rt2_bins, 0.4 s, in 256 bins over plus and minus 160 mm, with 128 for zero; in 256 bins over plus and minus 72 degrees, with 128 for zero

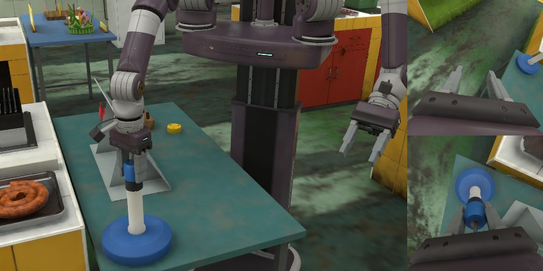R 568 -119 215, 0 0 -100, -20 -98 0, 44. L 421 381 308, 74 -20 -65, -26 -97 1, 56. Base. Camera 1381 435 766, -83 -37 -42, -41 91 1

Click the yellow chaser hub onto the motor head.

0 128 128 128 127 128 43 166 128 128 128 128 128 128 104 128 128 128
